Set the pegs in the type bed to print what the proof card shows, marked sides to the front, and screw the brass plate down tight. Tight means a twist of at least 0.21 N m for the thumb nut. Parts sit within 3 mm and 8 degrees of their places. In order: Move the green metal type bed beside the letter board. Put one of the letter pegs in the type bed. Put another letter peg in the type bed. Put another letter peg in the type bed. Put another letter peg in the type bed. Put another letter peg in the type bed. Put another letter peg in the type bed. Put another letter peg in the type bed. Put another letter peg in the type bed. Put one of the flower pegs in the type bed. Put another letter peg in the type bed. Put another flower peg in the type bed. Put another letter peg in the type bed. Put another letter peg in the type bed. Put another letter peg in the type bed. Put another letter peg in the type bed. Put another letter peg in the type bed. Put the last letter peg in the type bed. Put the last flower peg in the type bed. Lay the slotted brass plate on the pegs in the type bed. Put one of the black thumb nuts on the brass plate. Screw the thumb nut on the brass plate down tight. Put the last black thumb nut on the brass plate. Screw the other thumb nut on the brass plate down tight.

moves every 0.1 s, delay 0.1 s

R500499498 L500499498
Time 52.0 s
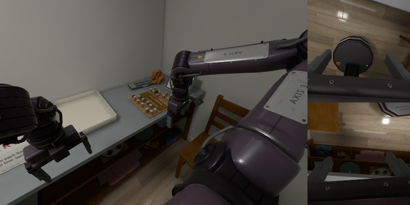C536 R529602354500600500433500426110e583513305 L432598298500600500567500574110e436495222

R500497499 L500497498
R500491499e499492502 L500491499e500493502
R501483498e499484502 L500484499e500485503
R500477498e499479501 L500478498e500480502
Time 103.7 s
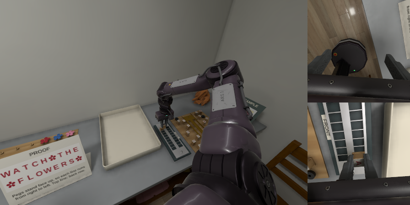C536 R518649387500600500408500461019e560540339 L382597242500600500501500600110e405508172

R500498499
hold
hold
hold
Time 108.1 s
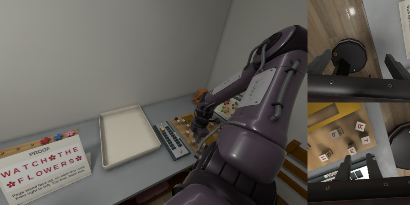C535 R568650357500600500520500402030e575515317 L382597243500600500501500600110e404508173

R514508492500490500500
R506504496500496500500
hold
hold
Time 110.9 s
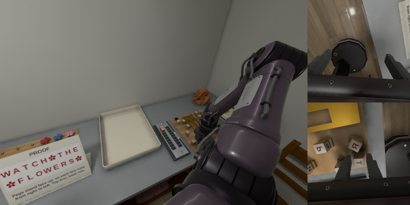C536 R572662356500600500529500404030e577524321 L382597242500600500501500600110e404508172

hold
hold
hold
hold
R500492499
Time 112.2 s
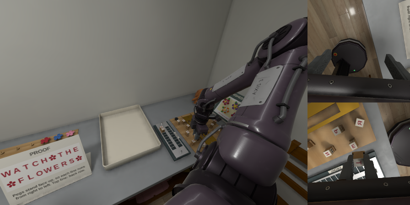C535 R558643363500600500490500400019e576517318 L381597243500600500501500600110e404508173

R447499526500542500500e500537526
R456500521500536500500e500539524
R464500516500529501500e501539520
R469500515501525501500e496537519
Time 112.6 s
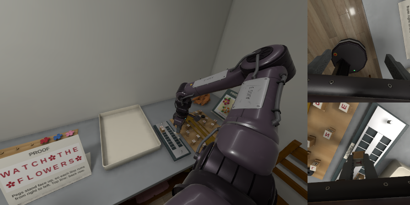C536 R537643374500600500437500422019e577532327 L382597242500600500501500600110e404508172

R472503514501523500500e491532518
R476507512500521500500e480516518
R477510511500519500500e470497517
R478510509501515501500e469491514
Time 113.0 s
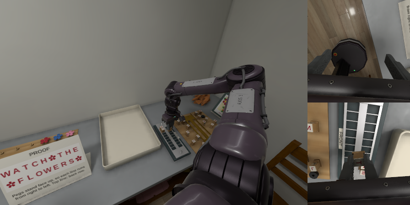C536 R525646380500600500414500448019e569539335 L382597242500600500501500600110e404508172

R485508504501510501500
R492505501501506501500
hold
R500499499500500500500
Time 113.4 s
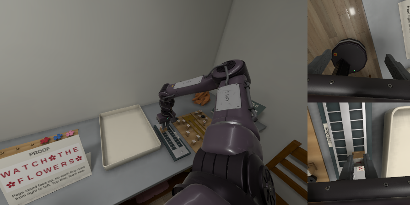C536 R520650383500600500408500461019e564539337 L382597242500600500501500600110e405508172

hold
hold
R500502499
R501507499
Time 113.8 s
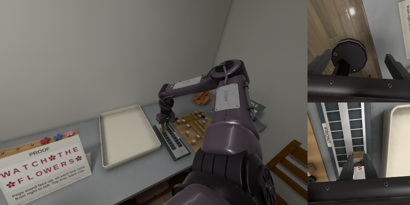C536 R520650383500600500408500461019e563539337 L382597242500600500501500600110e404508172

R501511500
R500512500
R500512499
R501511498
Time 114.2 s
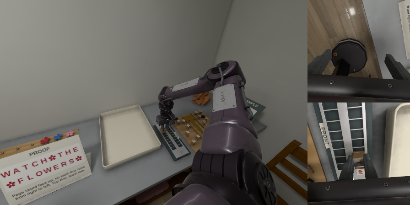C536 R520655383500600500408500461019e561540339 L382597242500600500501500600110e404508172

R501508498
R500506499
R500505499
R500503499
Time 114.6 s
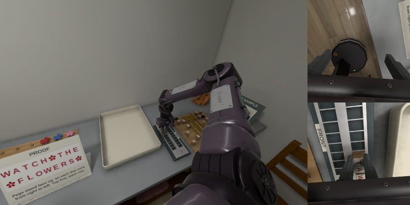C536 R520659383500600500408500461019e559542340 L382597242500600500501500600110e404508172

R500501499
hold
hold
R500499499500500500511
hold
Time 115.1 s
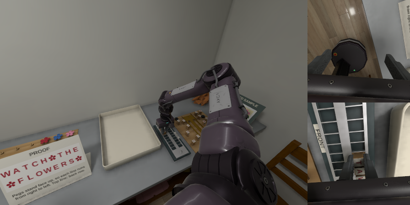C536 R520660383500600500408500461019e559542340 L382597242500600500501500600110e404508172

hold
hold
R501496498
R501490498
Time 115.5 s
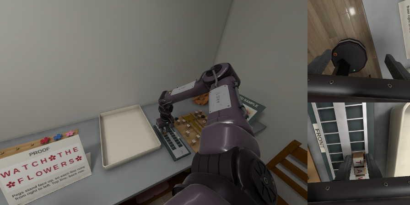C536 R520660383500600500408500461030e559542340 L382597242500600500501500600110e404508172

R502481498500498500500
R504471499500496500500
R510471502500490500500
R518481504500481500500
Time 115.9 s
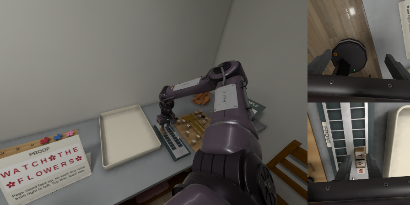C536 R521651384500600500410500456030e563540338 L382597242500600500501500600110e404508172

R527491507500472500500
R534497509500464500500
R537499510500460500500e501489496
R538499511501459499500
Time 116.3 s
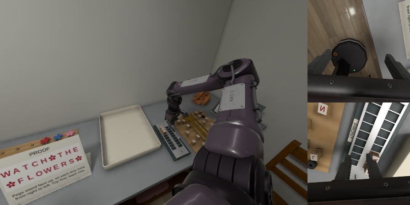C536 R533648387499600500439499421030e568537334 L382597242500600500501500600110e404508172

R538498511501459499500
R537498510500458500500
R537499510500459500500
R537500510501460500500
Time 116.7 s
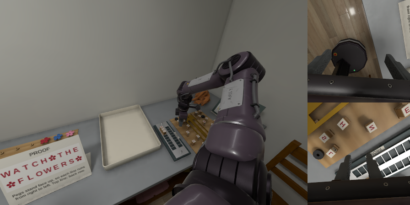C536 R552648393500600500505500400030e567532333 L382597242500600500501500600110e404508172

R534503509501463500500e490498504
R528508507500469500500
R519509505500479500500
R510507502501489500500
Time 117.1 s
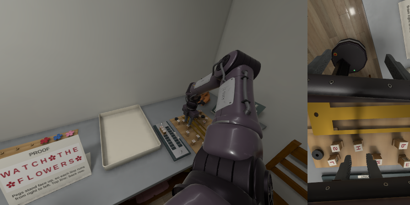C536 R564651397499600499549500413030e564532335 L382597242500600500501500600110e404508172

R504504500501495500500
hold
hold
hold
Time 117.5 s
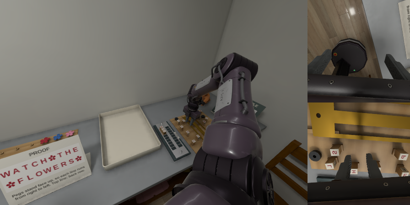C536 R565652397499600500553500415030e564533335 L382597242500600500501500600110e404508172

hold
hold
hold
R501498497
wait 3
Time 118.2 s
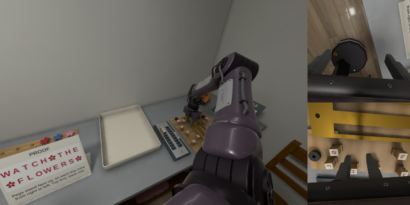C536 R565652397499600500553500415030e564533335 L382597242500600500501500600110e404508172

R500492498
R500482498
R500466498
R501456497
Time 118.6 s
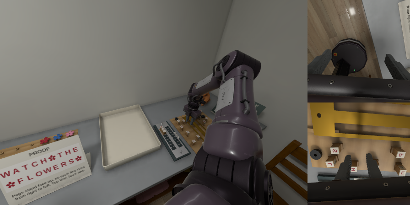C536 R565647397499600500553500415030e564527332 L382597242500600500501500600110e404508172

R501462497
R500477498
R500490499
R501497499
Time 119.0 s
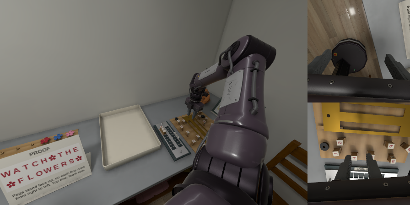C535 R565634397499600500553501415030e564521329 L382597242500600500501500600110e404508172

hold
hold
hold
L500500498
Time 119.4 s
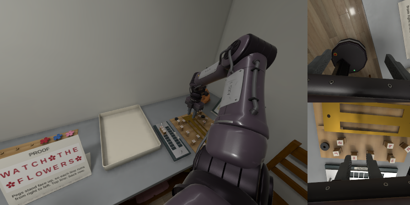C536 R565634396499600500553500415030e564521329 L382597242500600500501500600110e404508172

R499498499
R497499500500501500500
R490501503500502500500
R481504506500503500500
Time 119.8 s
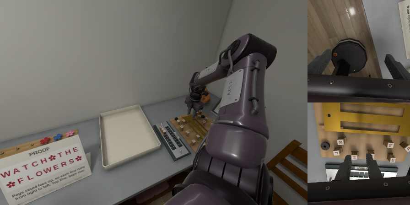C536 R564634397499600500552500415030e563521330 L382597242500600500501500600110e404508172

R472511510500504500500
R466520513500505499500
R465525514501505500500
R469525512501504500500
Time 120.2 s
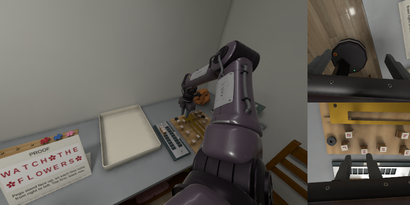C536 R551641402500600499546499411030e556529337 L382597242500600500501500600110e404508172

R478520508501503500500
R487511503
R494503500
hold
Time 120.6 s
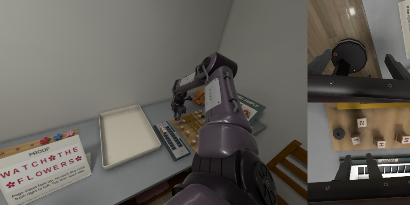C536 R543648406500600500543500410030e552534339 L382597242500600500501500600110e404508171

R500499499
hold
hold
R502498497
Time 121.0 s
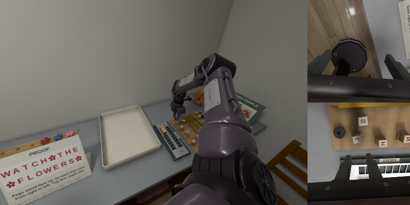C536 R543649406500600500543500410030e552534340 L382597242500600500501500600110e404508172

R505498493
R511499486
R517501479e513492493
R519504476
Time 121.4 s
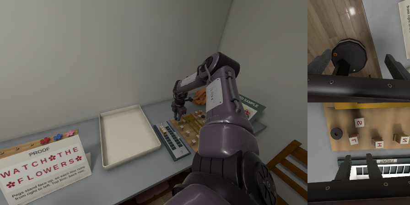C536 R546649402500600500543500410030e556532337 L382597242500600500501500600110e404508172

R518507478
R512507484
R506505491
R502501496
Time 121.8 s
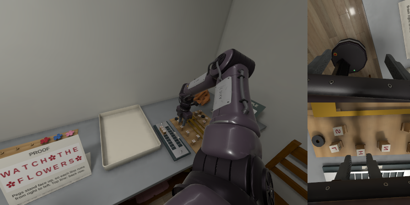C536 R552651395500600501543501410030e561531335 L382597242500600500501500600110e404508172

hold
hold
hold
hold
hold
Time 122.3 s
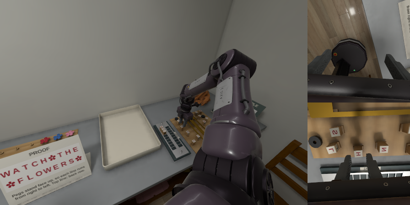C536 R552652394500600500543500410030e561531335 L382597242500600500501500600110e404508172

R501499499
hold
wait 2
R500502499500499500500
R500506499
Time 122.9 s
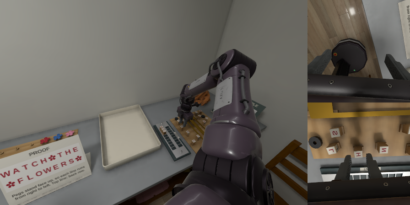C536 R553653395500600500544500410030e561531335 L382597242500600500501500600110e404508172

R500511499
R500513499
R500513499
R499512499
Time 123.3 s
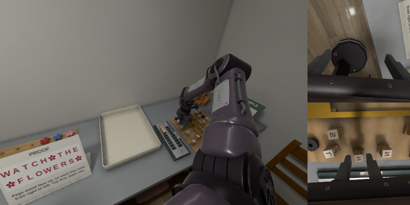C536 R553658395500600500544500410030e561536337 L382597242500600500501500600110e404508172

R500508498
R501504498
hold
R500499499
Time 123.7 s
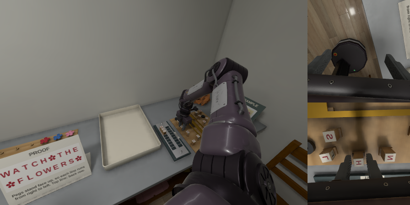C536 R553661395500600500544500410030e561538338 L382597242500600500501500600110e404508172

R500498499500500500470
hold
R500499498
hold
hold
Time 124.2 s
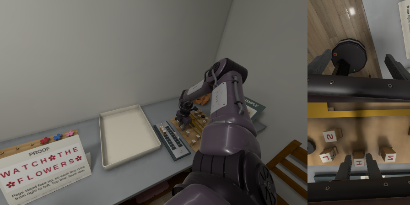C536 R552661395500600500544500410019e560538338 L382597242500600500501500600110e404508172

hold
hold
hold
R500493499
R500485498
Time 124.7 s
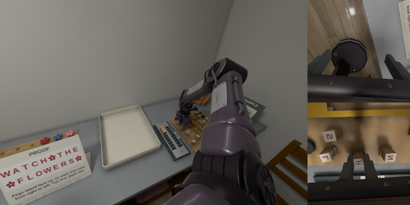C536 R552661394500600500544500410019e560538338 L382597242500600500501500600110e404508172

R500471498
R499460497500502500500
R495461494500509500500
R490471490500517500500e502483491
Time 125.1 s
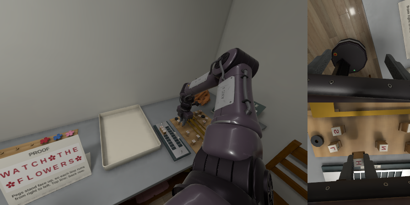C536 R551646394500600501539501408019e563528333 L382597242500600500501500600110e404508172

R484485486499527500500e504492494
R480495483499535500500e508501497
R477499481500539500500
R475499480500541500500
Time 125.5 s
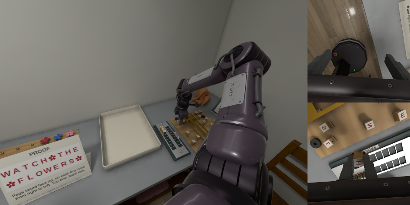C536 R543643387500600500490500400019e567526330 L382597242500600500501500600110e404508172

R475498479500542500500
R475499479500542500500
R475501479500541500500e506514503
R476504480500539500500e504515504
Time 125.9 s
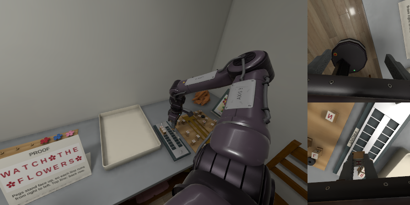C536 R531643379500600501433501426019e572532330 L382597242500600500501500600110e404508172

R480510483500534501500e501518506
R485515486499527501500
R491512491500517501500
R496507495500508500500
